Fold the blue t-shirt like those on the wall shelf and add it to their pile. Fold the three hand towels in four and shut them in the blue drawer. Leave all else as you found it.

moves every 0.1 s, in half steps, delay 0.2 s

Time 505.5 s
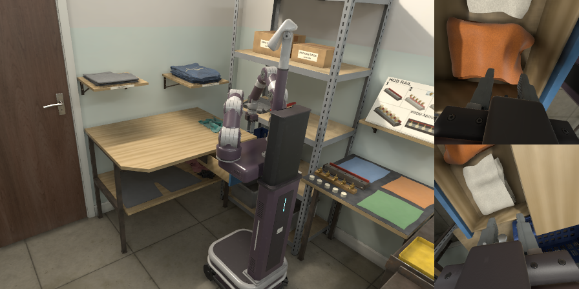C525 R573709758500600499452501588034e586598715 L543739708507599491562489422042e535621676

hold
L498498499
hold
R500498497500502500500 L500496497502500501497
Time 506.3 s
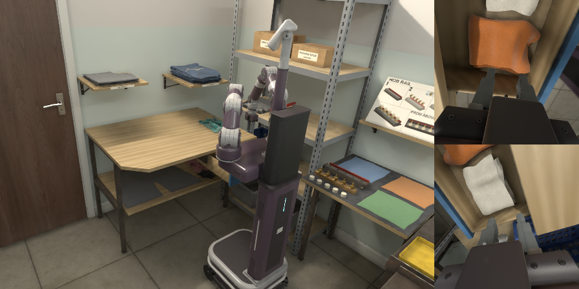C525 R573709758500600499456501590034e586598715 L539730711503600496562495422039e534614672

R489492492503538500500 L470426521505498503500
R490492490501538498500 L465434522507496505497
R487492488500536500500 L456448530507496505500
R483492486500536500500 L448464539507496505500
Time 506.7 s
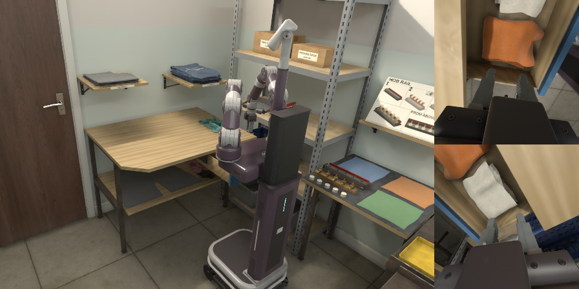C525 R571708757500600500479500598034e585597714 L534716715501600499564499423037e531606667

R478490482500538500500 L439476547508496506500
R477490481500536500500 L432488550510496507500
R477490481500536500500 L430494553510496507500
R477490481500538500500 L429496555509496509500
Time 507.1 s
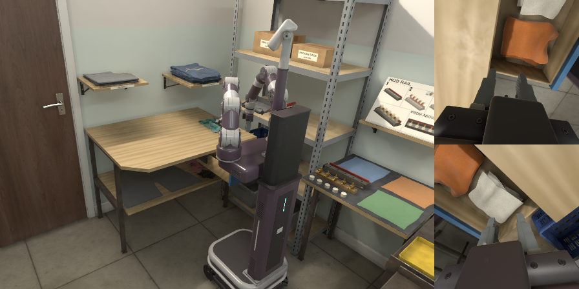C525 R567706754500600500507500600034e584596711 L522709724497600504566505425036e525607668

R477490481499536502500 L429496555510496510500
R477490481499534502500 L432494554511498508500
R480490483500528500500 L445496542510498507500
R487492488500520500500 L460496528507498505500
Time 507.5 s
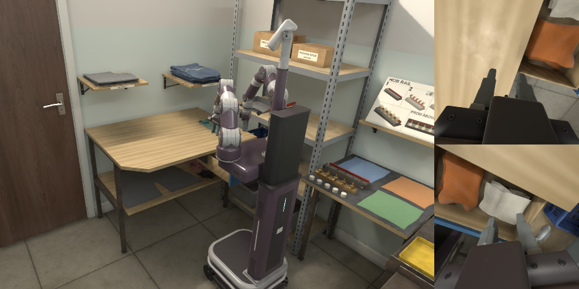C525 R562705750500600500533500595034e582594708 L507709735492599510568513428036e519612673

R493496493500510500500 L481498513
hold
hold
hold
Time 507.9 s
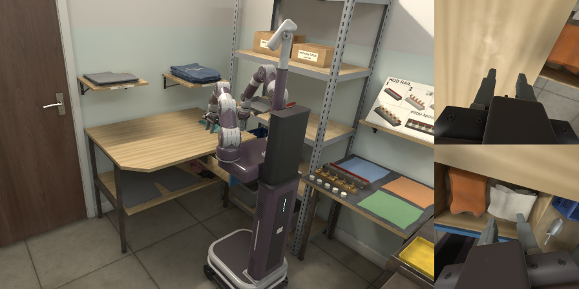C525 R559704749500600500544500590034e581594707 L500708741489599513568517429036e517615675

hold
hold
R498498496
hold
hold
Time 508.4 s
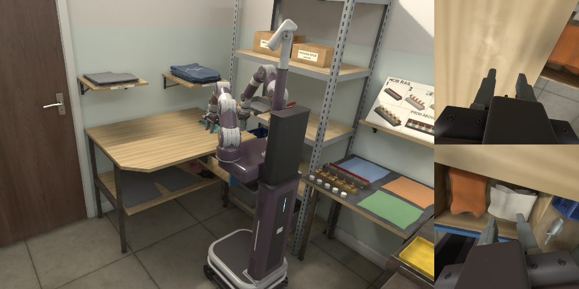C525 R559704749500600500544500590034e581594707 L500708741489598514568517429036e517615675

hold
B504498497
B514493488
B528486476
R501502506 B540480466
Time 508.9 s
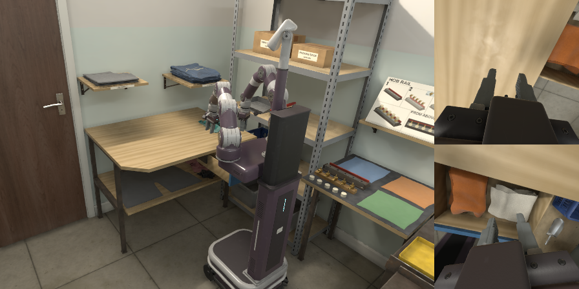C525 R560703749500600500545499589034e581594710 L501708742489598514567518428036e517615678

L499504509 B548476460
B549475459
B545478463
B535483470
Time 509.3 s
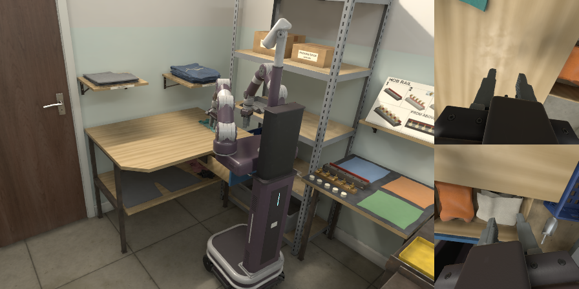C525 R568704769500600500553500585034e586594729 L509709768491598515560517422036e519615704

B521490482
hold
hold
hold
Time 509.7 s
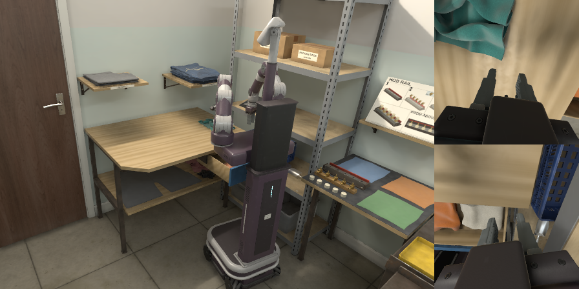C525 R576704784500600500560500580034e590593738 L517709787492599515554517418036e521614718

hold
hold
hold
R500498497
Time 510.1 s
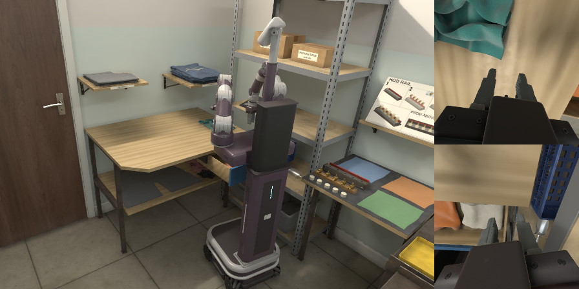C525 R576703782500600500559500580034e590594738 L516708786492598515554517418036e521615718

hold
hold
hold
L497512508499502502500
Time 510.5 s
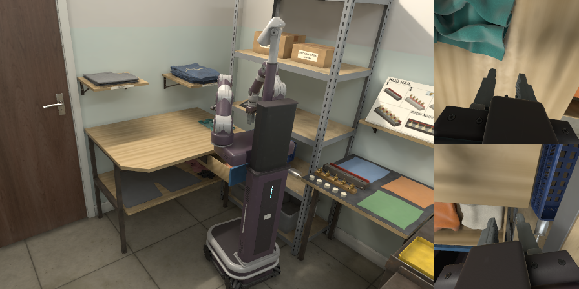C525 R576703783500600500559500580034e590594738 L516708786492598515554517418036e521615718

L494524515497504500500
L491540523494506501500
L490550527494508501500
L492556529496508499500
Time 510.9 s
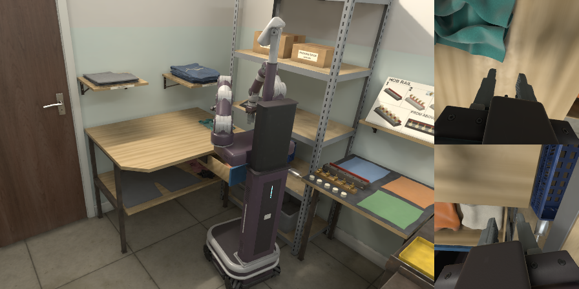C525 R576704783500600500559500580034e590594738 L515712789492599514552516416036e520621722

L493554524494506498500
L494544518496504499500
L497532510498504499500
L499514504
